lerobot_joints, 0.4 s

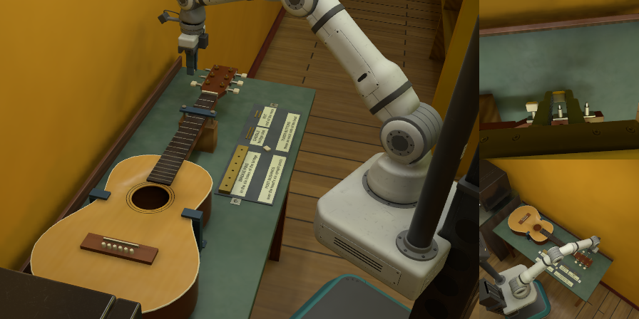R joints -3 48 65 0 67 -24, 737 38 119, 0 0 -100, 46 -89 0, 19. Torso joints 429. Base. Camera -342 1083 940, 51 -61 -61, -74 -67 5
{"j1.pos": -3.3, "j2.pos": 48.3, "j3.pos": 64.9, "j4.pos": -0.1, "j5.pos": 66.9, "j6.pos": -24.4, "grip.pos": 17, "t1.pos": 428.9, "forward.pos": 0.0, "left.pos": 0.0, "turn_left.pos": 0.0}

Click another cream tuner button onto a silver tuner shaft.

{"j1.pos": -3.0, "j2.pos": 46.9, "j3.pos": 69.3, "j4.pos": -0.1, "j5.pos": 63.9, "j6.pos": -24.7, "grip.pos": 0, "t1.pos": 428.9, "forward.pos": -0.1, "left.pos": 0.0, "turn_left.pos": 0.0}
